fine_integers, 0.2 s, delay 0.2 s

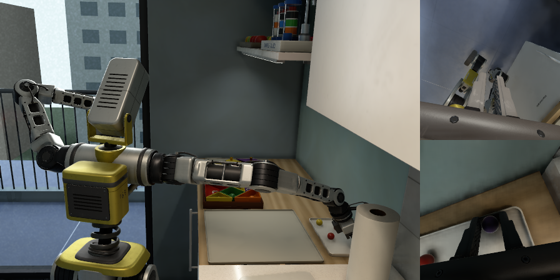R 165 -854 25, 11 -52 -85, -99 -11 -7, 30. L 321 159 220, 0 0 -100, 42 -91 0, 14. Base. Camera -997 -528 697, 95 17 -27, 19 -98 2
16453,-85398,2491,20258,-18510,6457,2952,32083,15944,22003,-30647,-6688,-12,1396,0,0,0

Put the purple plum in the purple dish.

16455,-85403,2492,20261,-18509,6453,2156,32083,15943,22004,-30647,-6688,-11,1396,1,-2,4
